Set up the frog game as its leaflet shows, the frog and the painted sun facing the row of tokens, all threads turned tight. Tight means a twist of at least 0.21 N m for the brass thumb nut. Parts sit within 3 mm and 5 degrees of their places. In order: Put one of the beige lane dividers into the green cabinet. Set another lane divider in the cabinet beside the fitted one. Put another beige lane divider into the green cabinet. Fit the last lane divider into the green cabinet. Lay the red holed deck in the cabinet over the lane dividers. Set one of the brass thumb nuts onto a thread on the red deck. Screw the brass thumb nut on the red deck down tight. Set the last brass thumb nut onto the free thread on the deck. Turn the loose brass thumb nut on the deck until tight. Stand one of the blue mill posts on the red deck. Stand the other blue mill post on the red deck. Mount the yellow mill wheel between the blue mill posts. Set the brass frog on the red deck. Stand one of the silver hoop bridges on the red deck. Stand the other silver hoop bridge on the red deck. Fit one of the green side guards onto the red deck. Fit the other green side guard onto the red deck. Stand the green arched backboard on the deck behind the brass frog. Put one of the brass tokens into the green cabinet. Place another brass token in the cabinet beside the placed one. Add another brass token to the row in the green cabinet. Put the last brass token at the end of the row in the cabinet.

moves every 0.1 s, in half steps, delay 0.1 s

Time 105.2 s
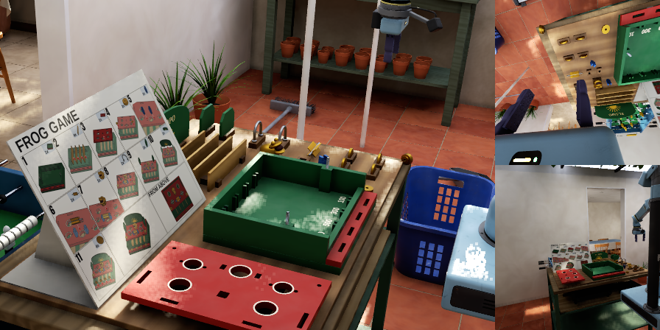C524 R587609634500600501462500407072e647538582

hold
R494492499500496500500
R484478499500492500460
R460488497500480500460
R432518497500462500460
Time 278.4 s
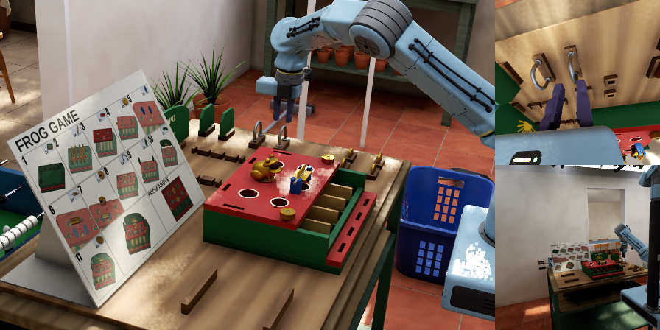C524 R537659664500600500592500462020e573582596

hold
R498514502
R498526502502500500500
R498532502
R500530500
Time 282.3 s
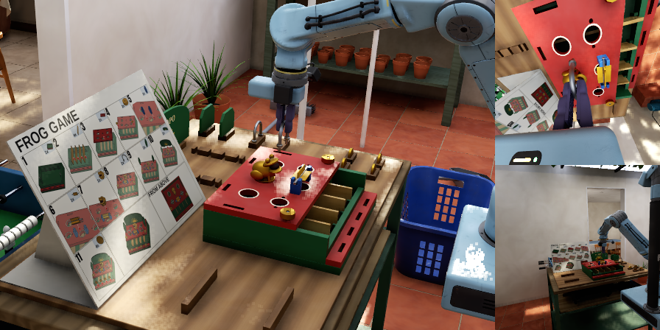C524 R529634584499600501592501461006e598561545

R490510391
R490530403
R491548419
R494552450
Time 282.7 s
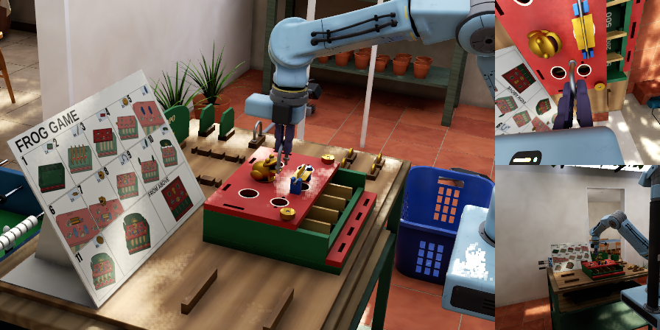C524 R528636561499600501592501461006e602563535

R499544480
R501524496
hold
hold
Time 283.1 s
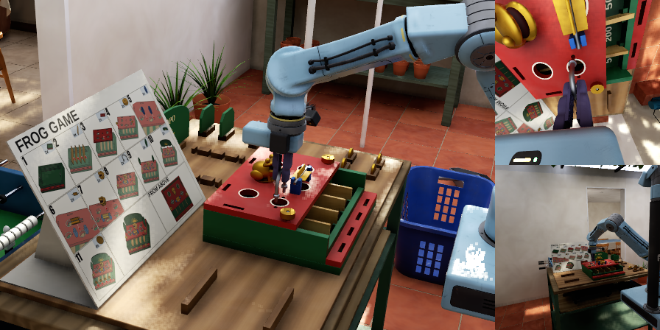C524 R527645554499600500592501461006e600567531

hold
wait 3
R500508500502498498500
R500514500504498499500
R500512500504498501500
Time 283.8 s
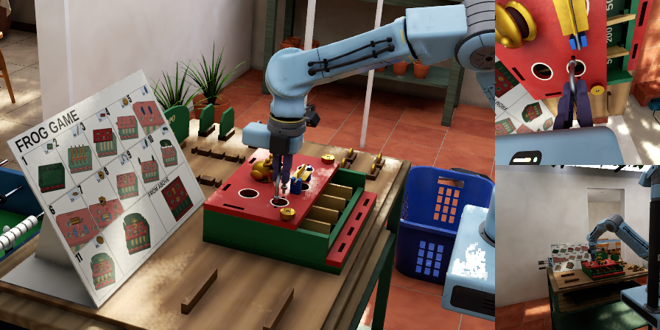C524 R527646554500600501592501462006e600567530

R502508500
R502510500
R500512500
R500512502
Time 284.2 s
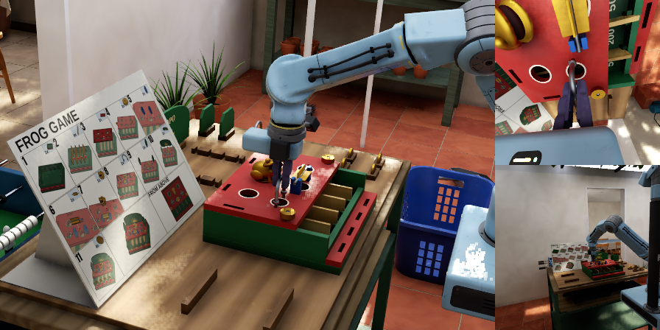C524 R527649554499600503593501463006e599568529

R500512502
R500508500
hold
hold
hold
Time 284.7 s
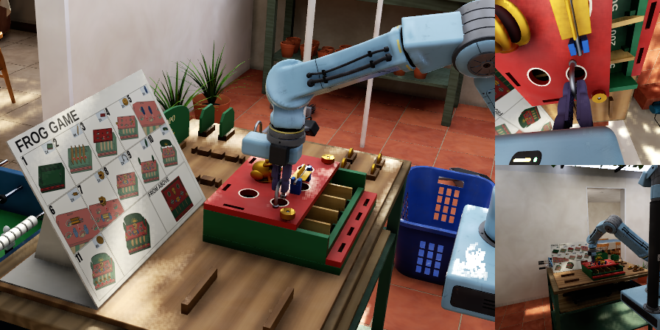C524 R527651554499600503593502463006e598569529

hold
R500502500500500498510
hold
hold
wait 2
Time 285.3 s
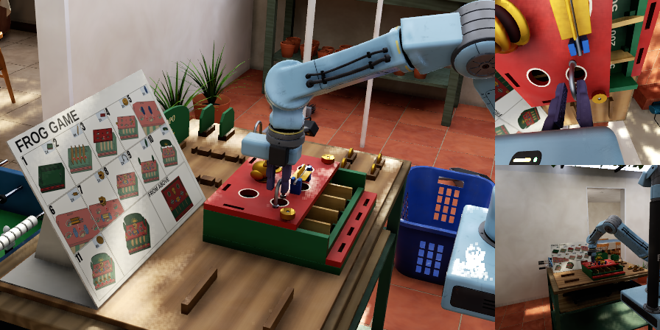C524 R527651554500600503593501463016e598569529

hold
R502482498
R503464496
R502448500
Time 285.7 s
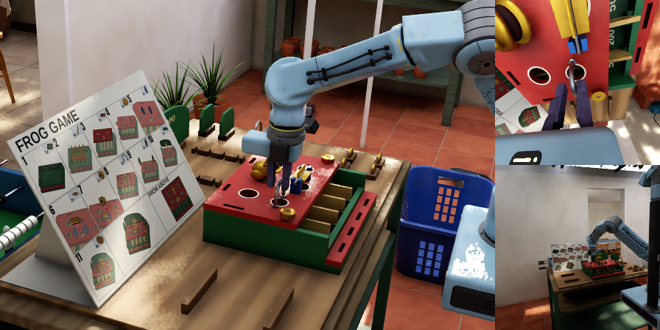C524 R527648554500600503593501462016e599569529

R500442510500500500504
R498448546
R496470586
R494494612
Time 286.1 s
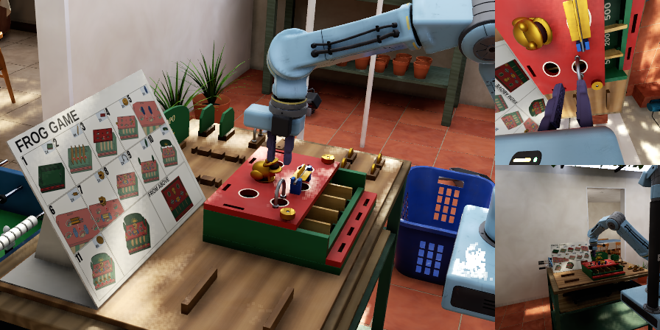C524 R527637560500600503593501462020e601564533

R495512619
R495520617
R494520621
R497520619498500502500
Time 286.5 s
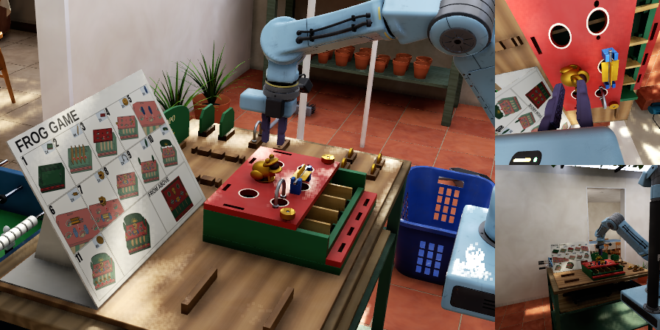C524 R526639583500600503593501463020e594565544

R497520619
R495520617
R495520619
R495520619
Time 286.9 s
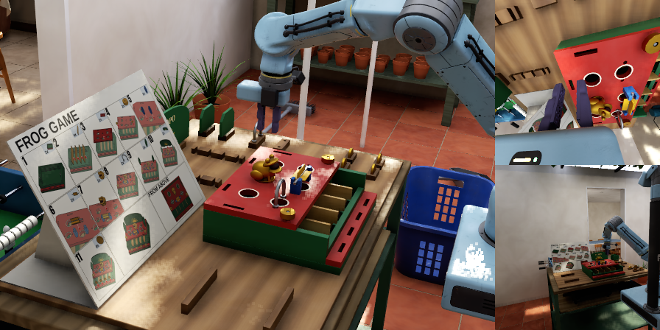C524 R524644612500600502593501463020e584568558

R494520621500502500500
R495520617
R497520619
R495518619
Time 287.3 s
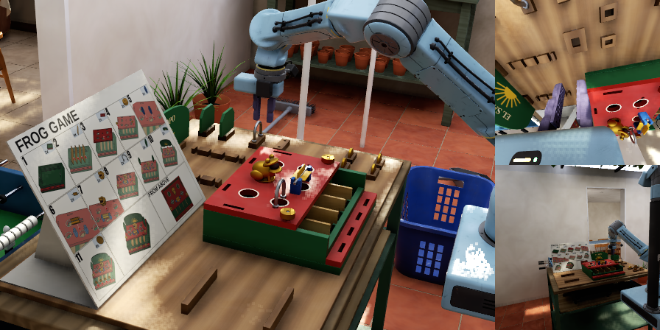C524 R523648638500600501592500462020e575576576

R495520617500500502500
R496526611
R498532601
R497534570
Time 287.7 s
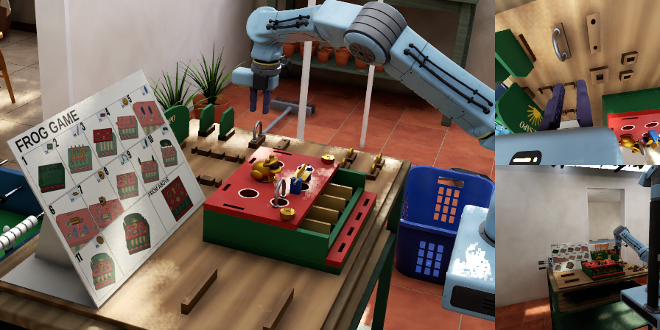C524 R522653663500600501592501462020e571586596

R498532538
R498520512500500500500
hold
R500500500
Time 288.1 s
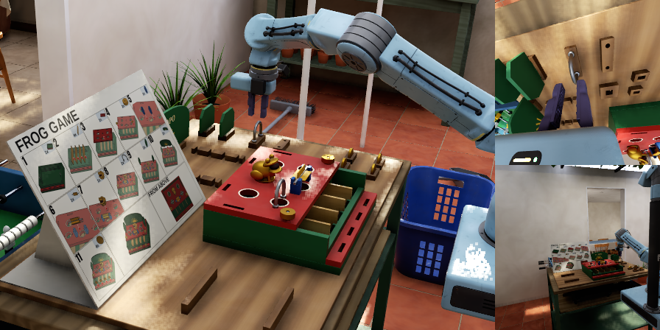C524 R522659670500600501592500462020e569593606

hold
hold
R500512502
R499526504
R500532502
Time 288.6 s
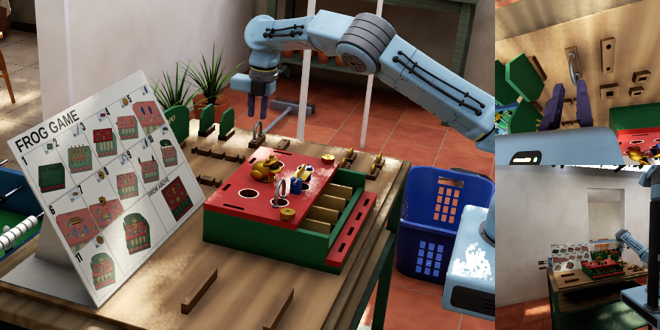C524 R521661671500600501592501462020e569594606

R500530500500502502500
R498526500
R496520501
R498510502
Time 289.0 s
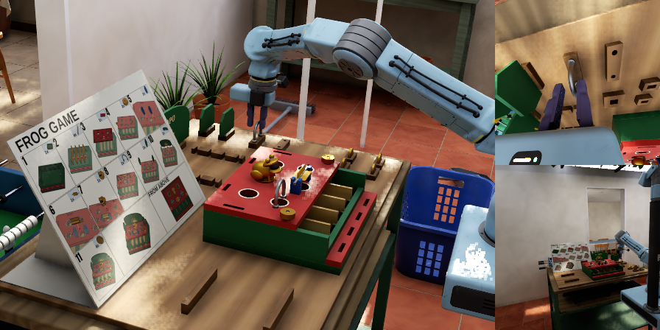C524 R521667671499600501592501461020e567596606

R498504500
hold
R500500500500500500480
hold
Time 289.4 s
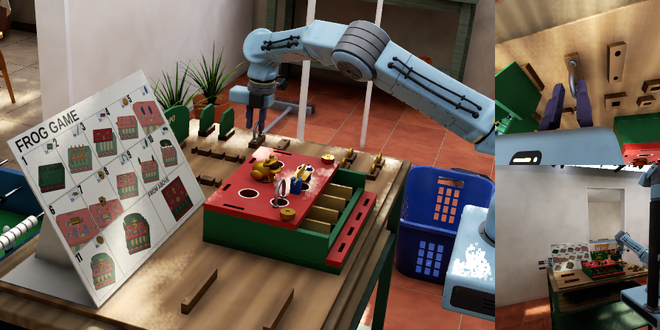C524 R521668671499600501592501461020e567598606

hold
hold
hold
hold
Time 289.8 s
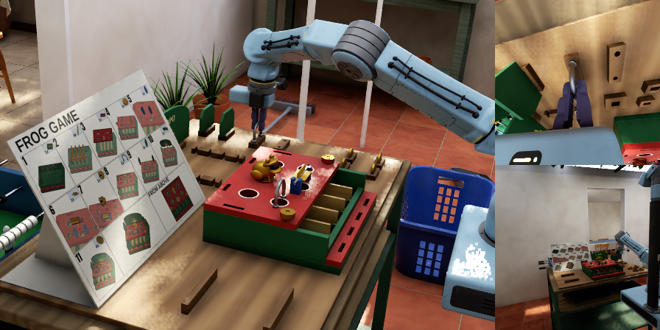C524 R521668671499600501592501461006e567597606

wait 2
R500488500
R500476500
R500466500
R501460496
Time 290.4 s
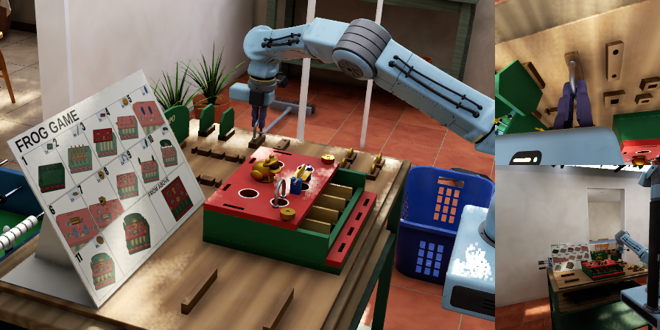C524 R521665671499600501592501461006e568596606

R506450479
R511442455
R521450424
R526466403
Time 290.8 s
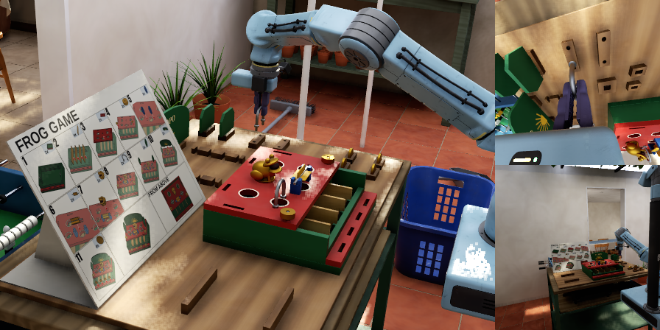C524 R522655666499600501592502461006e570589602

R528476389
R529480387
R529482387
R531482387
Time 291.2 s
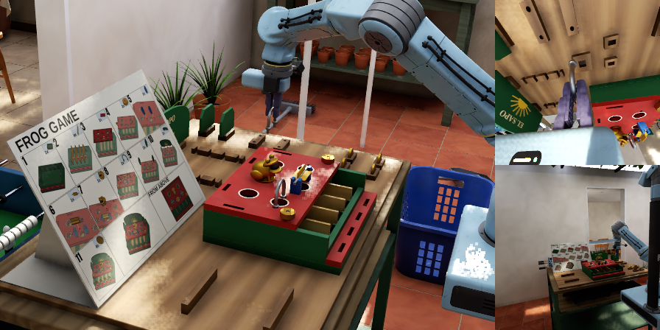C524 R528649644499600501592502461006e576576581

R530482389
R530482391
R528482391
R528482389500498498500
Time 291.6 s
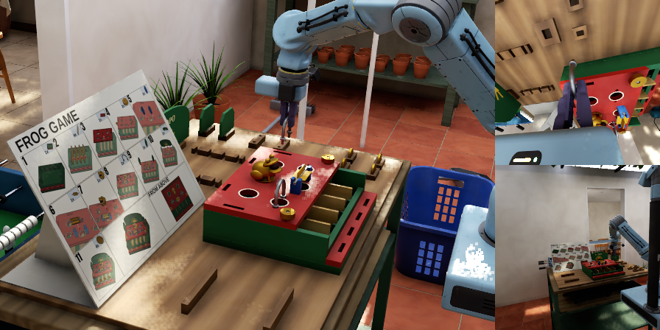C524 R535645620499600501592502461006e586565563

R528488393
R525498407
R519512434
R510520463
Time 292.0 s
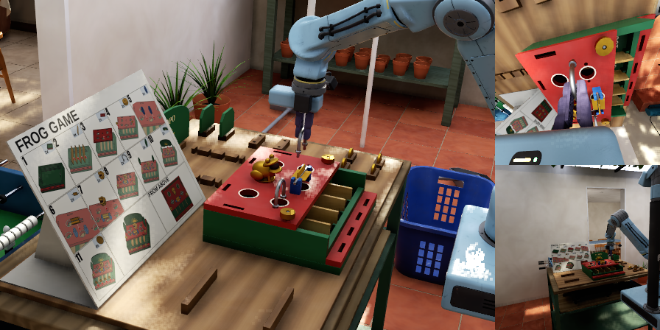C524 R541642600499600501592501462006e599559549

R502516486
hold
hold
hold
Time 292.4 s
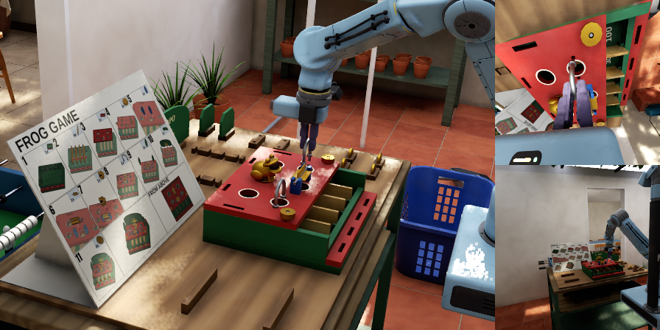C524 R543646592499600501592501462006e600559546

R500500500
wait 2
R500506500
R500512500502498498500
R500512500
R500510500
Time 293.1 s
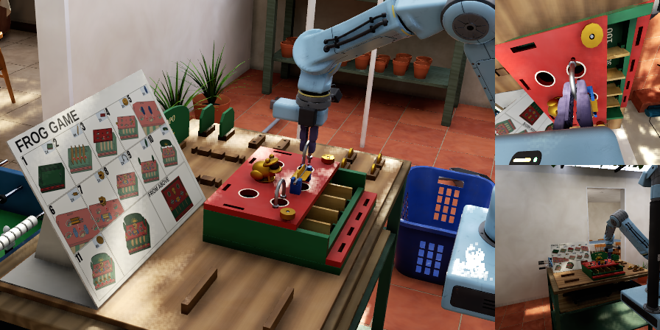C524 R543647592500600502593501463006e599560546

R500510502
R498510500
R500512500
R500512500
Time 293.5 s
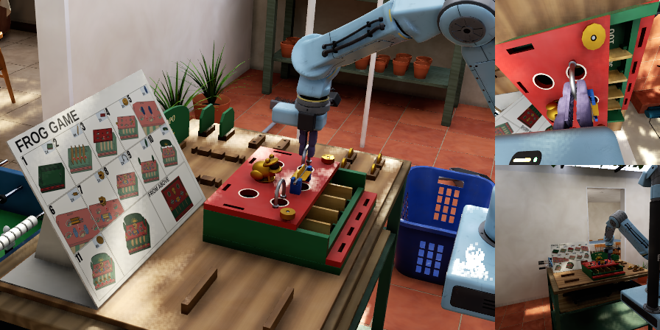C524 R543650592500600502593501463006e598561545

R500508500
hold
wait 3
R500502500500500500510
hold
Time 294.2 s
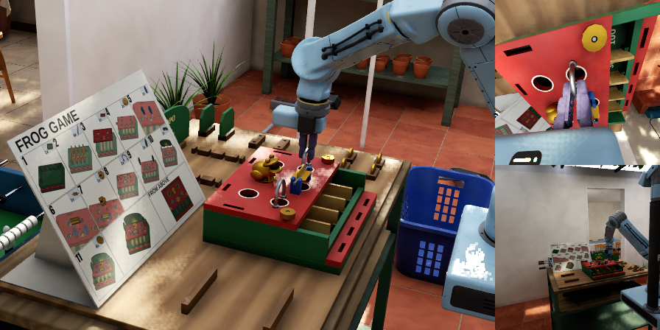C524 R543651592500600502593501463006e597561545

hold
hold
hold
hold
R502484498
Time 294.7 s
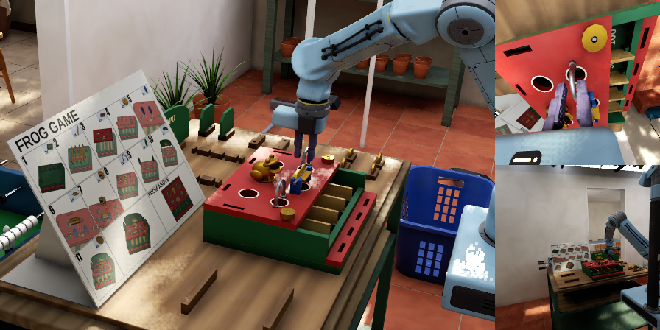C524 R543651592500600502593501463016e597561545

R504468499
R502452498
R497444506
R484450534
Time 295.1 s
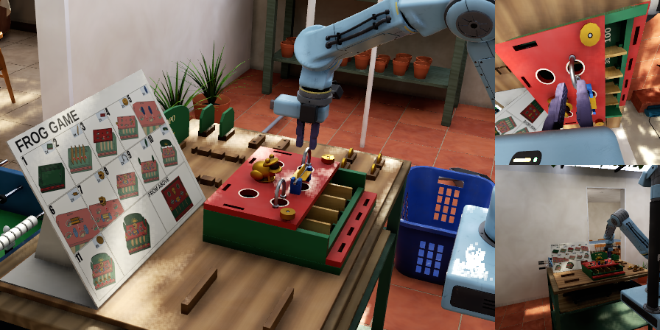C524 R543643592500600502593501463016e600559546

R469462568500500502507
R456488592
R457508598502502502500
R454520604501502504500
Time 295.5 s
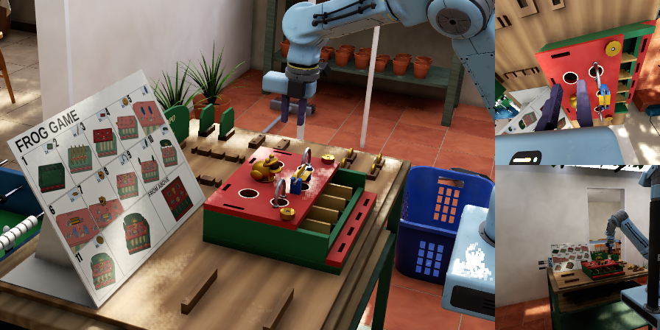C524 R536637607499600502593502463023e596560553

R454522604
R454520604501500504500
R455520602
R455520602501500504500
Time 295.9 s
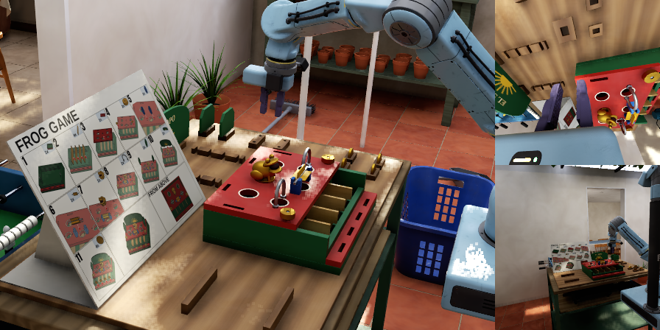C524 R527641627497600503592504462023e582569568

R454522604
R454522604501500504500
R455520600
R455520600501500504500
